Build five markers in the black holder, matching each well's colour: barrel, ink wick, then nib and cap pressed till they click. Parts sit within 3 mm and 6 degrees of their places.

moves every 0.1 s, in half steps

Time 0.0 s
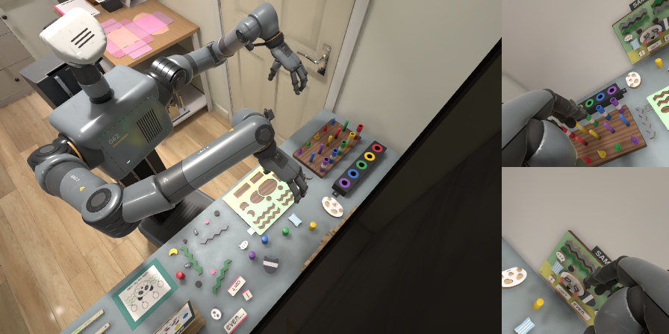C558 R522667339499600500583501444096t517487622i529606624m506607625r482607621e428624301 L529661437499600500417499556096t517513622i529394623m506393625r482393621e459671496

hold
hold
Lr501511501
Lr504542495
Lr505563468
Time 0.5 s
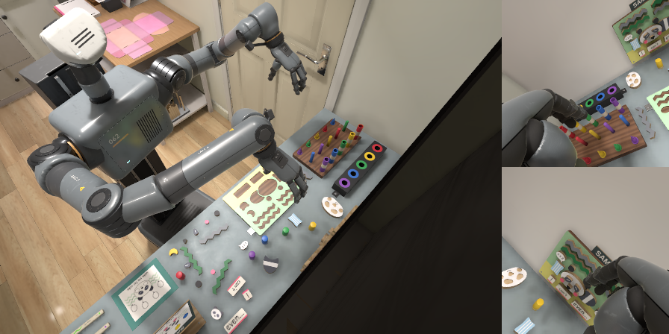C558 R522667339499600500583501444096t517487622i529606624m506607625r482607621e428624301 L529661437499600500417499556096t517513622i529394623m506393625r485424620e459671496

Lr503550450
Lr501523458
hold
Lr500501493
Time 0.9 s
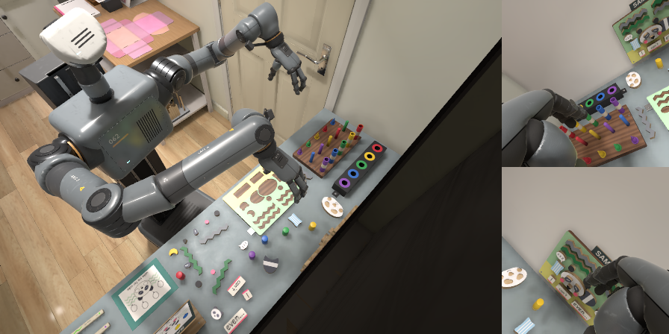C558 R522667339499600500583501444096t517487622i529606624m506607625r482607621e428624301 L529661437499600500417499556096t517513622i529394623m506393625r487461571e459671496

Lm500501500r500499495
R493492498 L502500499t500494502i499506501m500506500r500499496
R481480495 L504502500t500489502i499511501m500512500
R463458488 L504502500t500488501i499511500m500512500
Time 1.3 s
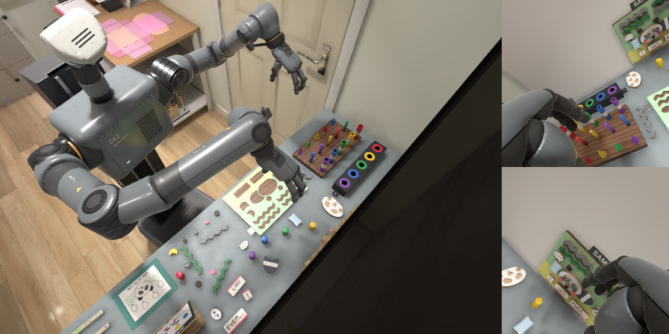C558 R519664338499600500583501444096t517487622i529606623m506607625r482607621e427623300 L529662437499600500417499556086t517505624i528403625m506402625r487460567e459671496

R444438483 L502500499t500488500i499512500m500512500
R432426479 Lt500490500i499512500m500512500
R427422479 Lt500488500i499513500m500512500
R427422479 Lt500487500i499512500m500512500
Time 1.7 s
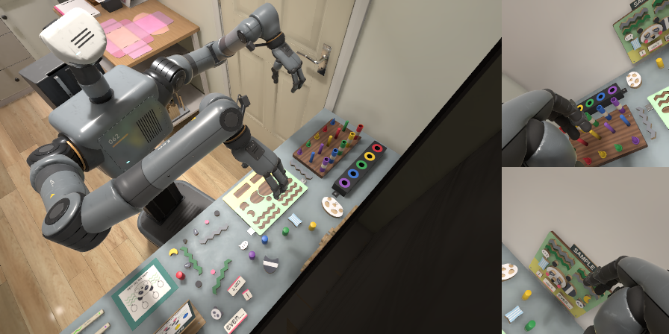C558 R505648334500600500583500444096t517487622i529606623m506607625r482607621e418616292 L529662437499600500417499556056t517491624i527419625m506417625r487460567e460671496

R427422479 Lt500489500i499512500m500512500
R430422480 Lt500490500i499511500m500512500
R430424480 Lt500491500i500505500m500505500
R441436482 Lt500497500i500503500m500504500
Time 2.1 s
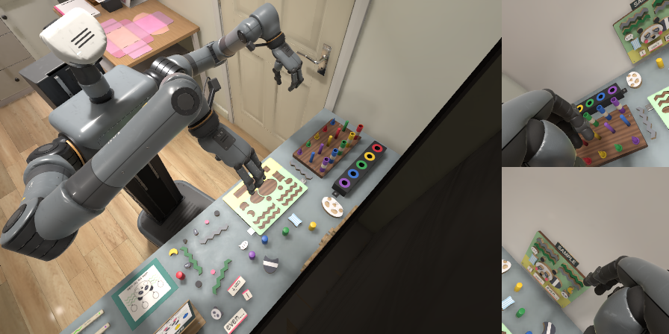C558 R490631329500600501583500444096t517487622i529606623m506607625r482607621e407610287 L530662437499600500417499556032t517478624i526430625m506429625r487460567e460671496

R459454488 Lt500497500
R478476493 Lt500497499i500503499m500503499
Lt501488497i499507499m500506498r500500498
R500498500 Lt500497500i500501500m500501500r500500499
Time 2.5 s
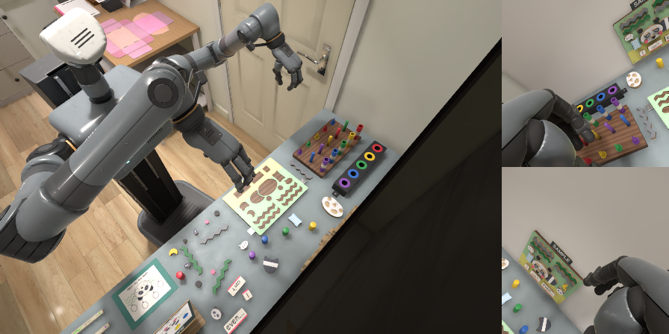C558 R486627328499600501583501444096t517487622i529606623m506607625r482607621e403608286 L529662437499600500417499556024t517474623i525433624m506433624r487460566e460671496

R500500500 Lt500492499i500503500m500503500r500500498
Lt499505501i500496501m500497501r500500501
E510500
E535500
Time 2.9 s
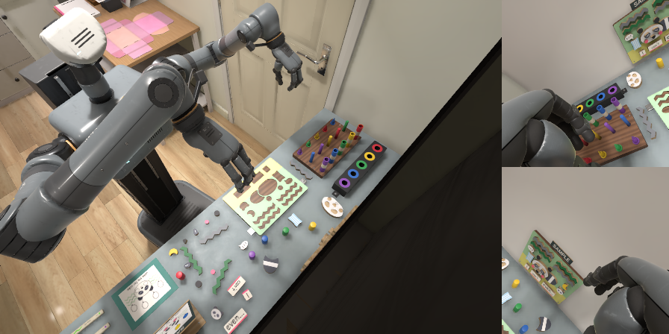C558 R486627328499600501583501444096t517487622i529606623m506607625r482607621e403608286 L529662437499600500417499556026t517474623i525432625m506431624r487460566e460671496

Li500499500 E568500
E597500
E611500
E605500
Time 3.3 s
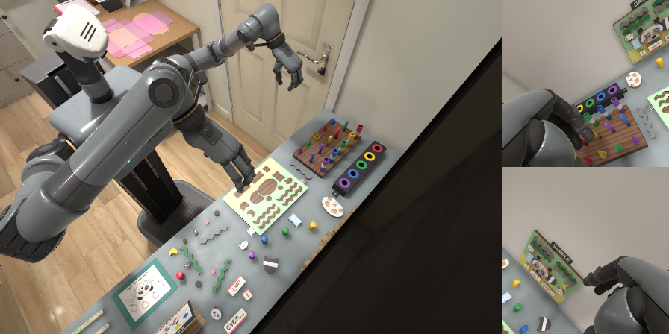C558 R486627328499600501583501444096t517487622i529606623m506607625r482607621e403608286 L530662437499600500417499556028t517475623i526431625m506431624r487460567e460671496

E581500
hold
hold
hold
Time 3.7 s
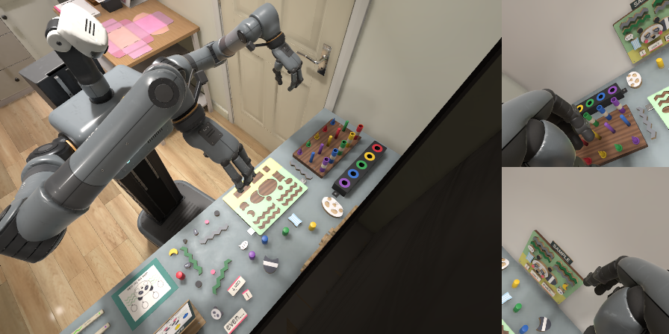C558 R486627328499600501583501444096t517487622i529606623m506607625r482607621e403608286 L530662437499600500417499556028t517475623i526431625m506431624r487460567e460671496

hold
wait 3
B500500499
B500500495
B500500489
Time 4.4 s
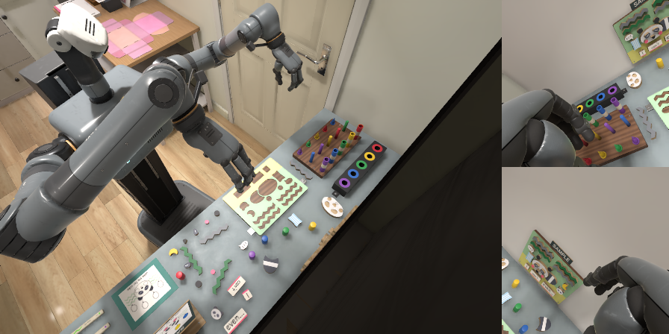C558 R486627328499600500583501444096t517487622i529606623m506607625r482607621e402608285 L530662436499600500418499557028t517475623i526431625m506431624r487460567e460671496

B500500481
B500500474
R499500498 L499500496 B500500468
R498500498 B500500462
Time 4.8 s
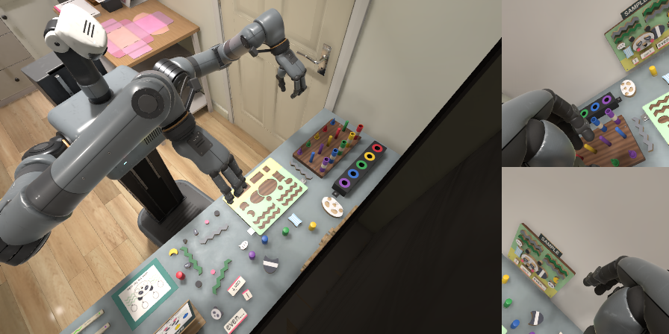C558 R481627322499600500579501439096t517487622i529606623m506607625r482607621e394608284 L532662428499600500421499561028t517475623i526431625m506431624r487460567e467671490

B500500457
B500500451
R498500498 B500500446
L500498498 B500500441
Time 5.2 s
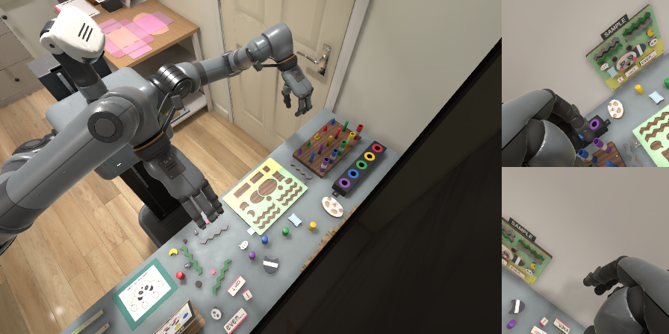C558 R470627309499600501570501429096t517487622i529606623m506607625r482607621e378608284 L534662407499600500430499571028t517475623i526431625m506431624r487460567e479671477

B500500436
B500500432
B500500428
R498498500 B500500424
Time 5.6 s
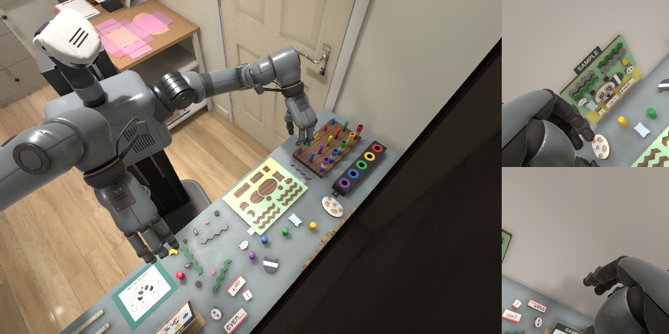C558 R451627294499600501555501416096t517487622i529606623m506607625r482607621e355608287 L533662377499600500445499584028t517475623i526431625m506431624r487460567e493671456

B500500421
L498500498 B500500419
B500500417
R498500501 B500500415
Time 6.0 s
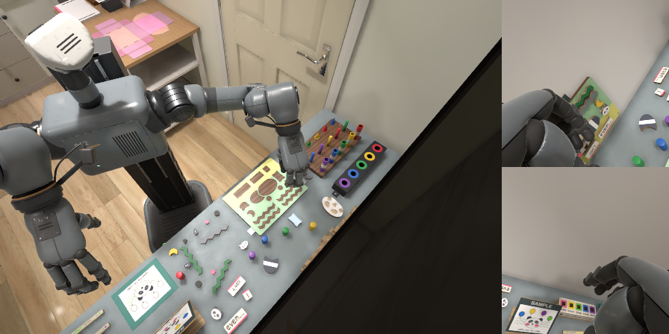C558 R424627280500600501534501406096t517487622i529606623m506607625r482607621e329608297 L524662342499600501466499594028t517475623i526431625m506431624r487460567e503671427

B500500414
B500500414
B500500414
B500500414
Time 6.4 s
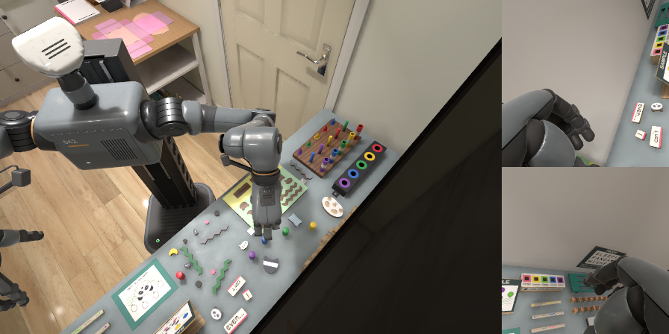C558 R389627273500600501505501400096t517487622i529606623m506607625r482607621e305608314 L502662304499600501495499600028t517475623i526431625m506431624r487460567e507671395

B500500415
B500500417
B500500420
B500500422
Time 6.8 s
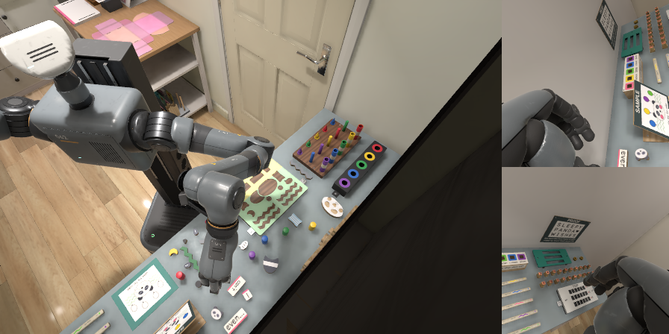C558 R358627275500600501481501402096t517487622i529606623m506607625r482607621e286608335 L474662277500600501520499598028t517475623i526431625m506431624r487460567e502671365

B500500426
B500500429
B500500434
B500500438
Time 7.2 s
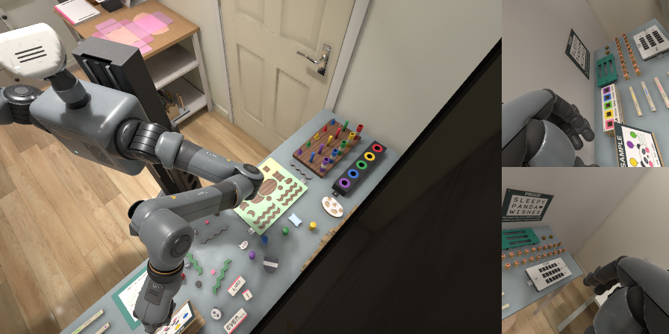C558 R335627282500600501462501407096t517487622i529606623m506607625r482607621e275608358 L450662262500600501538499593028t517475623i526431625m506431624r487460567e492671340

L502500501 B500500443
B500500448
R502500501 B500500454
R503500499 L502500501 B500500460
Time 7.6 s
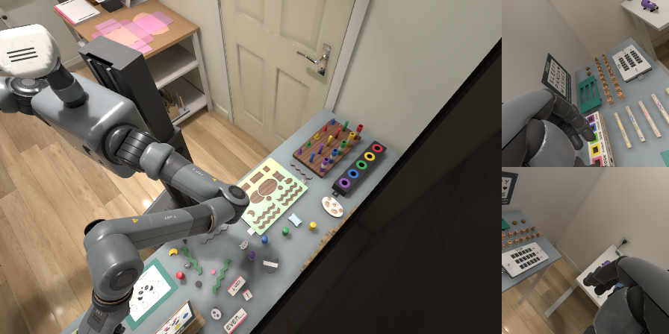C558 R314627293501600501446501416096t517487622i529606623m506607625r482607621e270608375 L423662252500600501554499584028t517475623i526431625m506431624r487460567e482671323

B500500466
B500500472
L502498500 B500500478
B500500485
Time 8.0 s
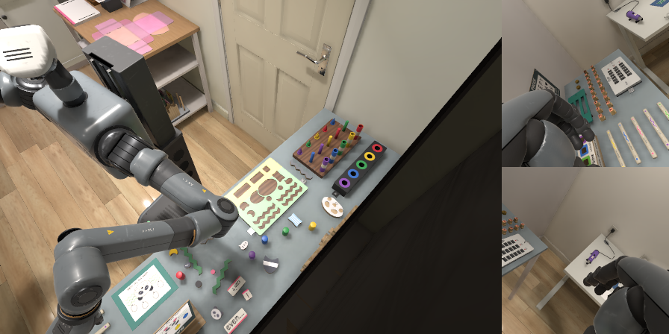C558 R306627299501600501439501421096t517487622i529606623m506607625r482607621e268608385 L411662249500600501561499579028t517475623i526431625m506431624r487460567e474671314

R502500500 L504500501 B500500492
B499500499
L502500500 B493500509
R502498500 B485500521
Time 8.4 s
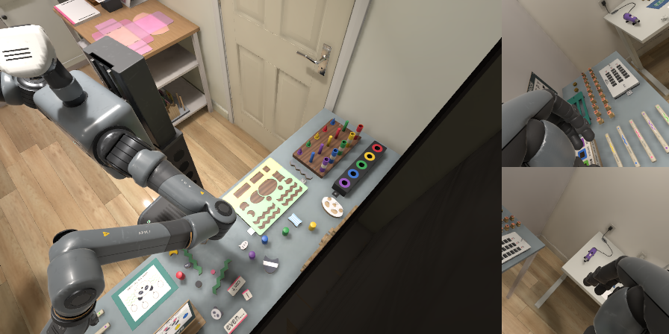C558 R304627301501600501438501422096t517487622i529606623m506607625r482607621e269608387 L409662248500600501563499578028t517475623i526431625m506431624r487460567e474671315

R506496503 L505498505 B475499534
B467498546
R511496507 L509498506 B459498555
R507498504 L507498504 B453497561
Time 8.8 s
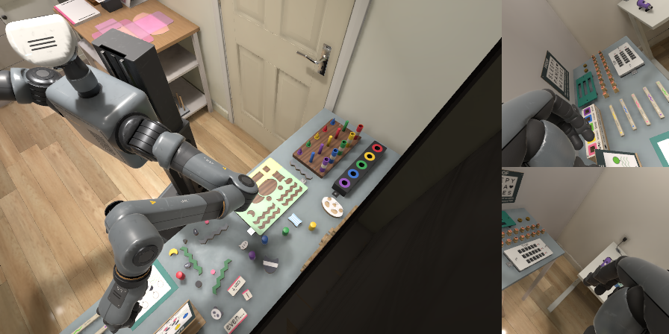C558 R322627302501600501447501415096t517487622i529606623m506607625r482607621e279608383 L432662262500600501553499584028t517475623i526431625m506431624r487460567e492671338

B448497567
B445496572
R500498504 B442496575
R501498503 B441496577
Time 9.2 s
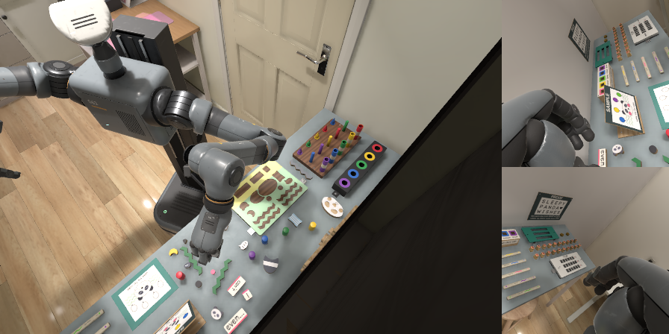C558 R361627312500600501468501405096t517487622i529606623m506607625r482607621e298608381 L478662300500600501532499595028t517475623i526431625m506431624r487460567e515671384

B441496576
B443496574
B446496570
B451496564
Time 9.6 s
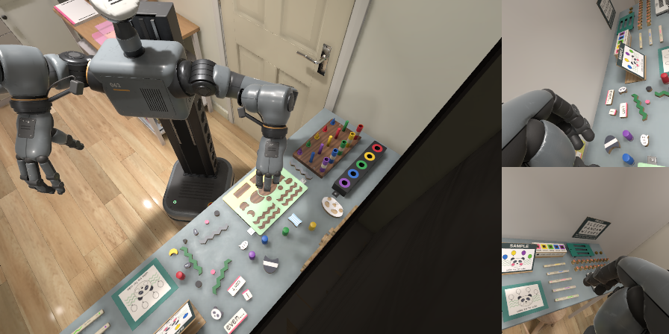C558 R395626332500600501491501400096t517487622i529606623m506607625r482607621e318608383 L511662346499600501510499600028t517475623i526431625m506431624r487460567e529671435

B456497555
B463498545
R495502497 L496500495 B471498534
R493502495 L495500494 B480499525
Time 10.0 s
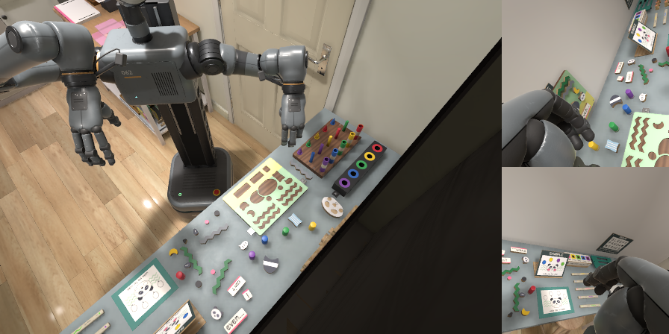C558 R414626349500600501506501400096t517487622i529606623m506607625r482607621e330608388 L527662380499600500495500600028t517475623i526431625m506431624r487460567e531672470

B489499513
R497502492 L497502492
hold
hold
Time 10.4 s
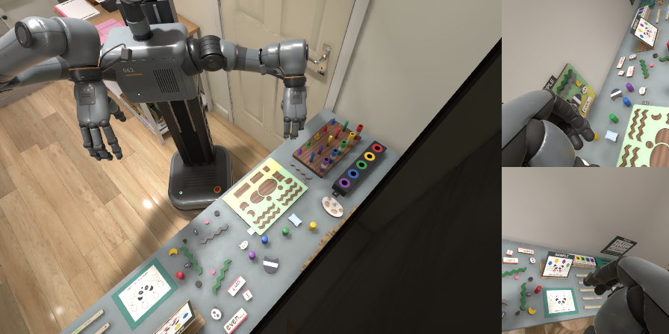C558 R415627351500600501507501400096t517487622i529606623m506607625r482607621e331608389 L528662384499600501493499600028t517475623i526431625m506431624r487460567e531671475

hold
R501498504
hold
hold
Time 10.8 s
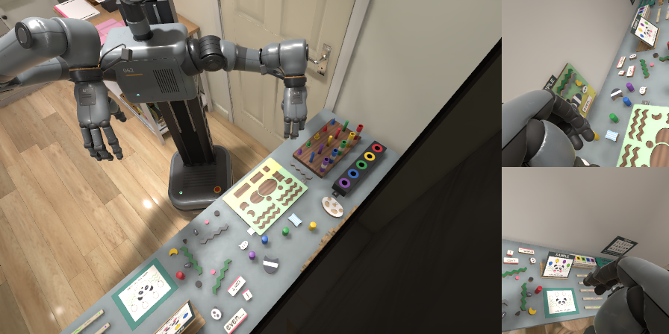C558 R416626351500600501508501400096t517487622i529606623m506607625r482607621e331608389 L528662384499600501493499600028t517475623i526431625m506431624r487460567e531671476

hold
L499500498
hold
L504500502
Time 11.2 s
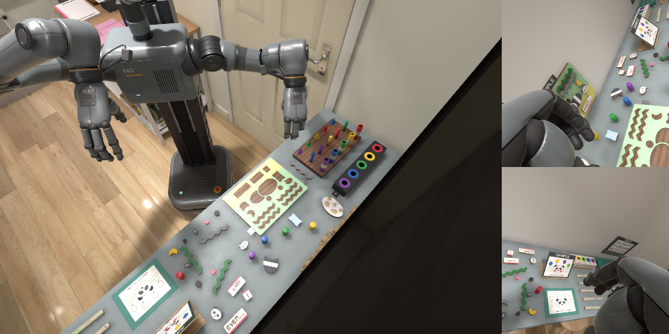C558 R416627351500600501508501400096t517487622i529606623m506607625r482607621e331608389 L528662384499600501492499600028t517475623i526431625m506431624r487460567e531671476

L522504499500492503500
L554514496497480507500e498498514
L594528496495468511500e495500524
L636542507495456511500e493502527
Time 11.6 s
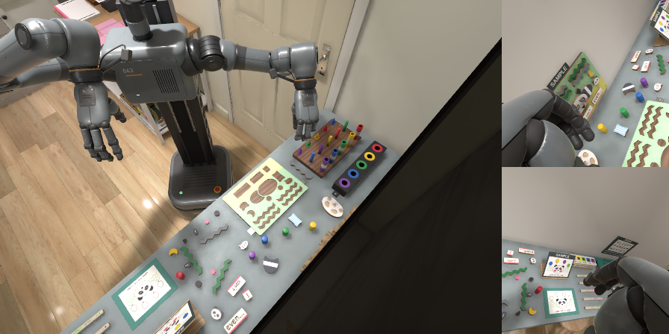C558 R416627351500600501508501400096t517487622i529606623m506607625r482607621e331608389 L539665384495600499479500598028t517475623i526431625m506431624r487460567e530671478

L670558527495446511500e490502534
L695572554497438507500e489498540
L706584586501432502500e487496544
L698588616504432495500e487496544
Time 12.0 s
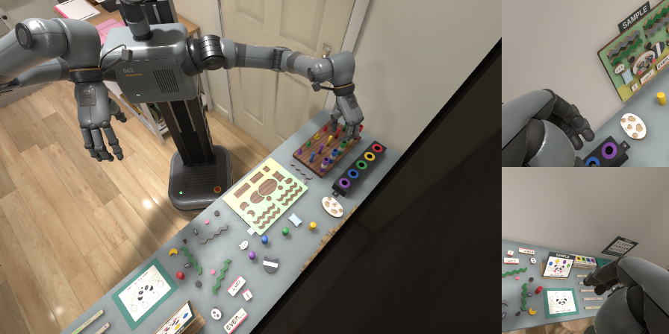C558 R416627351500600501508501400096t517487622i529606623m506607625r482607621e331608389 L579680394490599494439498579028t517475623i526431625m506431624r487460567e528671486

L677582638506438491500e486496542
L648570642507448490500e487494537
L611554629510460490500e490492530
L574536599510470490500e494492522
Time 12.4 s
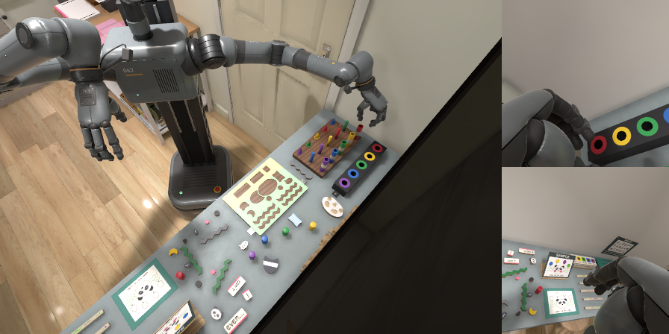C558 R416627351500600501508501400096t517487622i529606623m506607625r482607621e331608389 L611696424497600497413498550028t517475623i526431625m506431624r487460567e526669494

L538516556505484494500
L511504519502494496500
L501500502
hold
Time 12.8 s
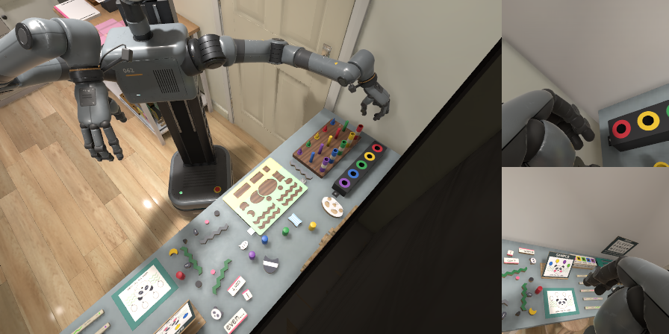C558 R416627351500600501508501400096t517487622i529606623m506607625r482607621e331608389 L616698431500600500410500543028t517475623i526431625m506431624r487460567e525669495

hold
L500500500
hold
L492510503
L483524507
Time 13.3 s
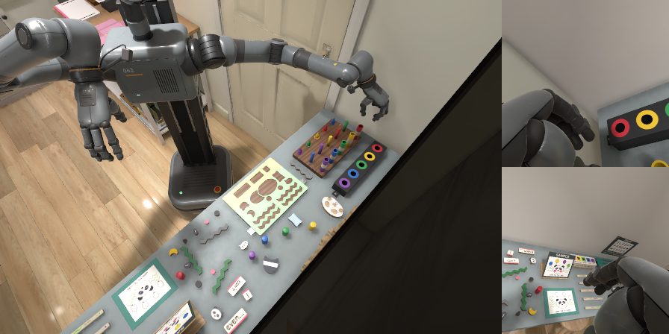C558 R416627351500600501508501400096t517487622i529606623m506607625r482607621e331608389 L615699431500600500410500543028t517475623i526431625m506431624r487460567e525670496

L483542510
L484558509
L489566505
L496566501t500499500i500502500m500501500
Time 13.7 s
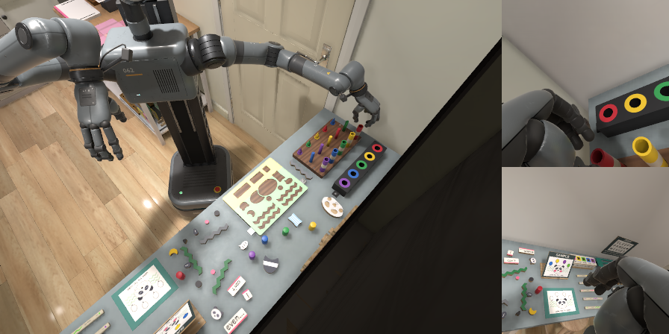C558 R416627351500600501508501400096t517487622i529606623m506607625r482607621e331608389 L612712433500600500410500543028t517475623i526431625m506431624r487460567e521675499

L500556500i500501500m500501500
L500546500t501496500i500502500m500502500r500500498
L500528500t500497500i500503500m500503500r500499500
Li500502500m500501500r500499500
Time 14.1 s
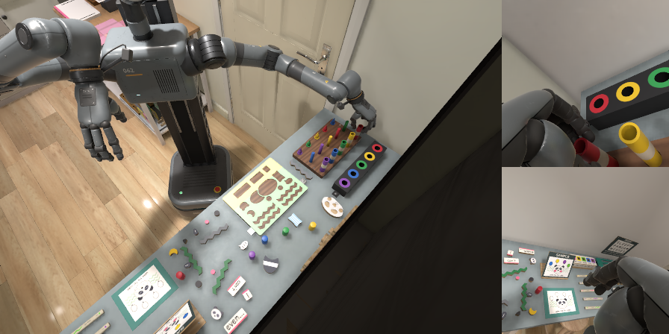C558 R416627351500600501508501400096t517487622i529606623m506607625r482607621e331608389 L612720433500600500410500543023t517472623i525433625m506433624r487460566e519679498

Lt500501500r500500501
L498500501t500499500i500501500m500501500
Lt500501500m500501500
Lt500496500i499505500m500505500
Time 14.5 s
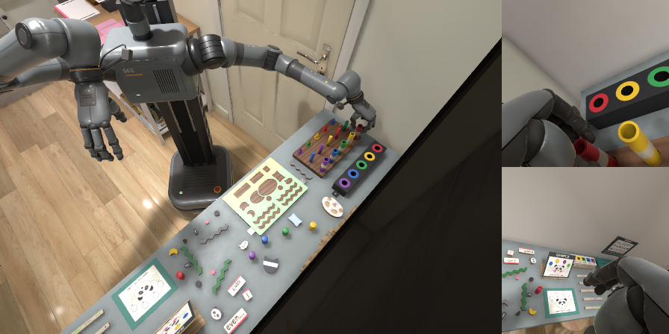C558 R416627351500600501508501400096t517487622i529606623m506607625r482607621e331608389 L612720433500600500410500543021t517472623i525435625m506434624r487460567e519679498

Li499505500
Lt500496500i499506500m500505500
Lt500501500i500501499m500505500
Li500500499m500502500
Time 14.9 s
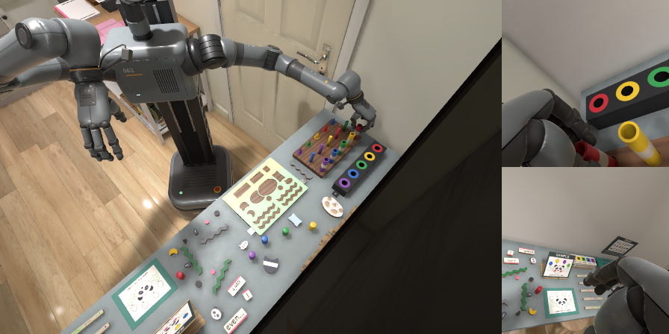C558 R416627351500600501508501400096t517487622i529606623m506607625r482607621e331608389 L612720433500600500410500543016t517472624i525439625m506440625r487460567e519679498

Lt501495499i500504499r500500499
Lt501493498r500500497
Lt500494499m500500499
Lr500500497
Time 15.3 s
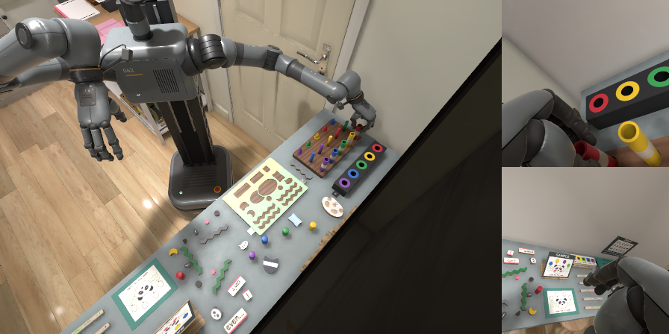C558 R416627351500600501508501400096t517487622i529606623m506607625r482607621e331608389 L612720433500600500410500543015t517470623i525439625m506439625r487460564e519679498

hold
Lr500499498
hold
L498486501
L498468501
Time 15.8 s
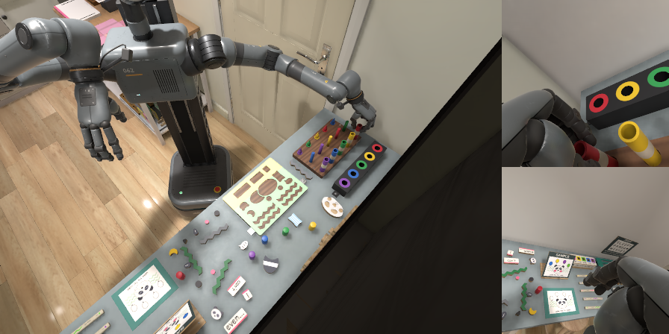C558 R416627351500600501508501400096t517487622i529606623m506607625r482607621e331608389 L612720433500600500410500543015t516470624i525439625m506439624r487459562e519678498

L503444493499500498500
L510424483498500494500e516472495
L519432469494498485500
L528456457490496475500
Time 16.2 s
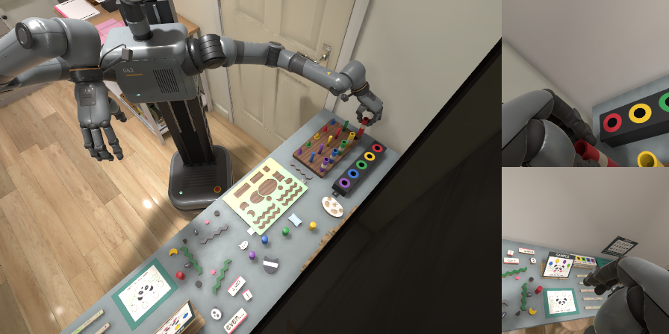C558 R416627351500600501508501400096t517487622i529606623m506607625r482607621e331608389 L615706429505600498410506542015t516470624i525439625m506439624r487459562e522674497

L534474451486494468500
L535482450485494466500
L530496456487496472500
L521510465491498481500
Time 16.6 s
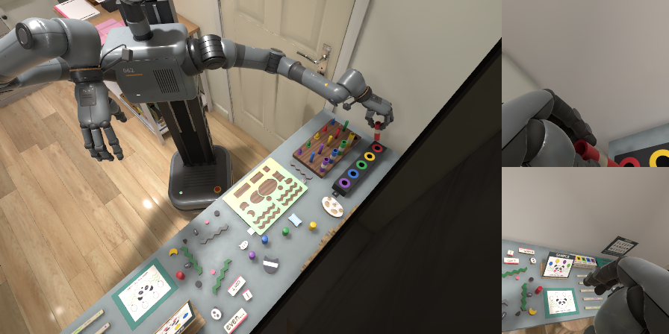C558 R416627351500600501508501400096t517487622i529606623m506607625r482607621e331608389 L622702420526596490412528538015t516470624i525439625m506439624r487459562e522679492

L512524479496500491500
L505532494499500496500
L502526499
L500512500
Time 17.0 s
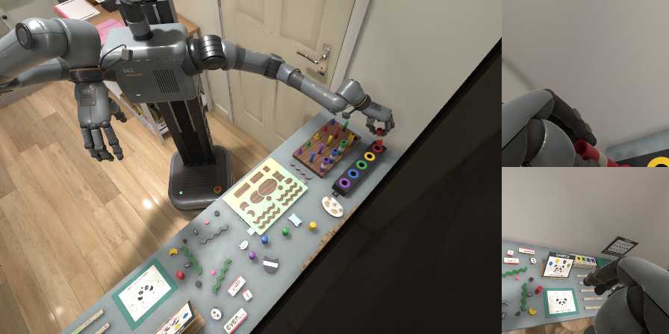C558 R416627351500600501508501400096t517487622i529606623m506607625r482607621e331608389 L625708416532594488413534536015t516470624i525439625m506439624r487459562e521683489

Lt502496499i500504499
hold
hold
L501506502498500504500
